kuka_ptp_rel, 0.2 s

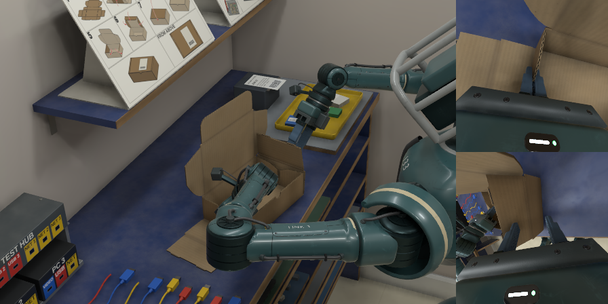R joints 85 45 -74 101 101 -68 50, 497 -82 930, 16 58 -80, 14 -82 -56, 54. L joints 96 48 -104 116 53 -69 80, 524 184 840, 59 1 -81, 4 -100 2, 2. Torso joints 271. Base. Camera -375 1181 1851, 56 -64 -52, -77 -64 -4

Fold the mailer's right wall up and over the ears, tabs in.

R: PTP_REL {A1 -0.31, A2 -2.93, A3 -0.79, A4 -0.28, A5 -2.27, A6 1.19, A7 2.57}
R: GRIP(56.2)
L: PTP_REL {A1 -0.02, A2 0.05, A3 -0.01, A4 -0.01, A5 -0.01, A6 0.06, A7 -0.02}
L: GRIP(0.0)
